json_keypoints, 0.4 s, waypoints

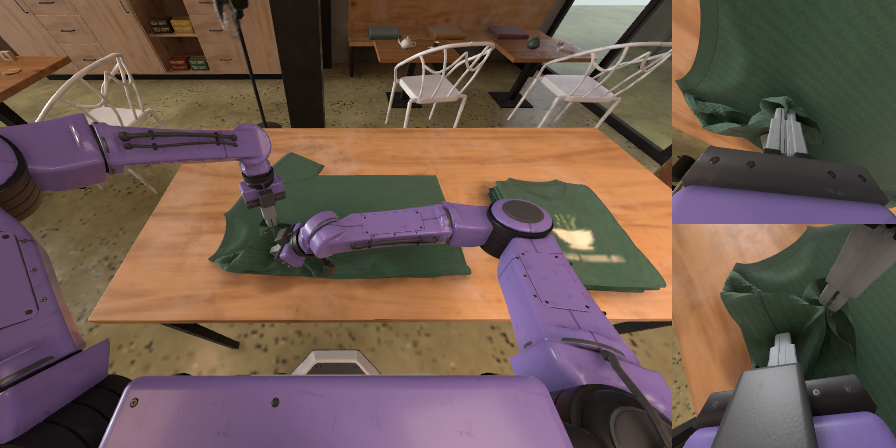R 406 154 24, 22 65 -73, 95 -31 1, 0. L 485 176 54, -20 0 -98, 46 -88 -9, 3. Base. Head 0 54. Camera 122 0 543, 58 0 -81, 0 -100 0
{"right": {"points": [380.2, 75.9, 110.8, 396.6, 157.1, 23.5, 415.7, 151.0, 23.6]}, "left": {"points": [509.3, 176.4, 171.9, 490.5, 166.2, 53.3, 480.2, 186.1, 55.4]}, "base": [0.0, 0.0, 0.000], "head": [-0.001, 0.949]}

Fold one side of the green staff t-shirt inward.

{"right": {"points": [380.2, 76.6, 108.0, 396.1, 157.5, 20.1, 415.3, 151.3, 20.2]}, "left": {"points": [520.7, 177.7, 175.6, 501.8, 168.0, 57.0, 492.0, 186.8, 59.0]}, "base": [0.1, 0.0, 0.000]}
